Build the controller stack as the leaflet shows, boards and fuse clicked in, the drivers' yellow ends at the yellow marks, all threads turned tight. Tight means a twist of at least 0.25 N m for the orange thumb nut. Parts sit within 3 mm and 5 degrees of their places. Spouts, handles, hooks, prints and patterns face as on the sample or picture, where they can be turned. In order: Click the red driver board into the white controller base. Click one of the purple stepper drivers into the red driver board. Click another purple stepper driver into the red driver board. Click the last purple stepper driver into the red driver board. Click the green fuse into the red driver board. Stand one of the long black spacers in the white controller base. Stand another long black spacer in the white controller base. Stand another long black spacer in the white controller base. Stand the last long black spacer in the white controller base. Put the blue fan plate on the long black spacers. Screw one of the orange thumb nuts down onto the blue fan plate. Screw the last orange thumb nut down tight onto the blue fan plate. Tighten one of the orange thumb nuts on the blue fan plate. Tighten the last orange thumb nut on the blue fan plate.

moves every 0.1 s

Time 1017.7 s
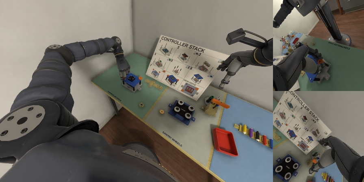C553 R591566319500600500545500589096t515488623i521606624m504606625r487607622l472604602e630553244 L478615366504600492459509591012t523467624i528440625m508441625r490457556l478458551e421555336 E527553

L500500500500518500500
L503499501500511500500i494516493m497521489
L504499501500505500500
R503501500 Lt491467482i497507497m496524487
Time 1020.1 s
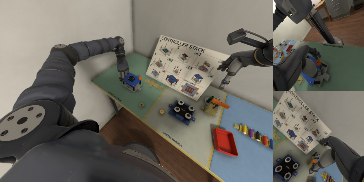C553 R591566318500600500545500589096t515488623i521606624m504606625r487607622l472604602e630553243 L475615366501600491479509597040t514483624i524427626m506428625r490460566l478460558e425556337 E527553

Lm500501500
L500500500t501497500i500501500
Ll501501501
R500500499
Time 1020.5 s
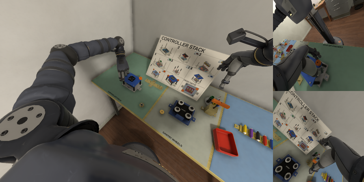C553 R591566319500600500545500589096t515488623i521606624m504606625r487607622l472604602e630553244 L475615366501600491479509597034t515478624i524429626m507429625r490460566l479461559e424556337 E527553

Lt500499501
L501500500
hold
hold
hold
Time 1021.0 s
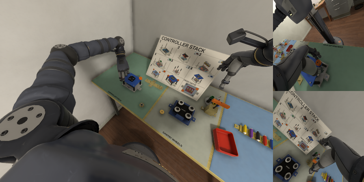C553 R591566318500600500545500589096t515488623i521606624m504606625r487607622l472604602e630553243 L475615366501600491479509597033t515477625i524429626m506429625r490460566l479461560e424556337 E527553

L504499500500497499500
L509498501501493499500
L508499501501487499500
L504499501501480499500
